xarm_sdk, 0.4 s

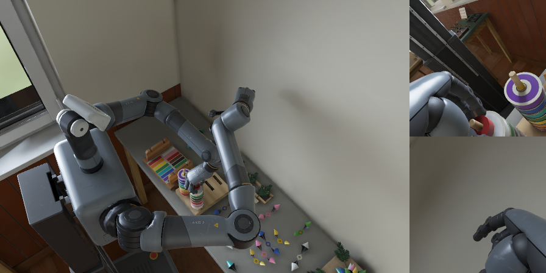R 630 78 518, 33 30 -90, 65 62 44, 48, tips 17 2 124, 27 90 125, 6 44 75, -13 40 66. L 393 23 203, 1 -1 -100, 99 -12 1, 25, tips 16 -24 124, 25 -66 125, 6 -66 125, -14 -59 121. Camera 68 -662 1479, 29 55 -78, 88 -48 -1
right.set_servo_cartesian([629.8, 77.8, 517.6, 153.7, 0.9, 133.5])
right.set_gripper_position(425)
right.move_thumb(16.5, 2.4, 123.6)
right.move_index(27.5, 89.8, 125.3)
right.move_middle(5.6, 44.0, 74.7)
right.move_ring(-13.1, 40.5, 66.4)
left.set_servo_cartesian([393.0, 23.2, 203.4, 179.3, 0.5, 83.1])
left.set_gripper_position(225)
left.move_thumb(16.4, -24.0, 123.7)
left.move_index(25.2, -65.7, 124.9)
left.move_middle(5.6, -66.1, 124.9)
left.move_ring(-13.6, -58.7, 121.2)

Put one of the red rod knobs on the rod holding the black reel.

right.set_servo_cartesian([630.1, 77.8, 517.3, 153.7, 0.8, 133.5])
right.set_gripper_position(424)
right.move_thumb(16.6, 2.5, 123.6)
right.move_index(27.7, 90.5, 125.2)
right.move_middle(5.6, 44.0, 74.8)
right.move_ring(-13.3, 40.4, 66.5)
left.set_servo_cartesian([393.1, 23.3, 200.6, 179.3, 0.5, 83.1])
left.set_gripper_position(280)
left.move_thumb(16.4, -21.2, 123.8)
left.move_index(25.3, -68.4, 124.9)
left.move_middle(5.6, -68.7, 124.7)
left.move_ring(-13.6, -61.8, 121.3)
